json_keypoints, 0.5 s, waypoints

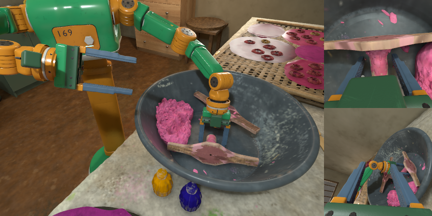R 457 148 335, 13 96 -24, 40 -27 -88, 54. L 446 382 22, 29 -12 -95, -44 -90 -2, 60. Camera 825 144 537, -76 15 -63, 21 98 -2
{"right": {"points": [441.3, 32.3, 363.5, 441.8, 157.9, 367.5, 471.6, 137.8, 302.4]}, "left": {"points": [411.3, 396.5, 135.9, 428.4, 346.3, 21.1, 463.3, 418.1, 22.7]}}

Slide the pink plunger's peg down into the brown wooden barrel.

{"right": {"points": [441.2, 32.3, 363.4, 441.6, 157.9, 367.5, 471.4, 137.9, 302.4]}, "left": {"points": [412.0, 396.2, 136.5, 438.0, 364.5, 22.1, 454.9, 399.1, 22.9]}}
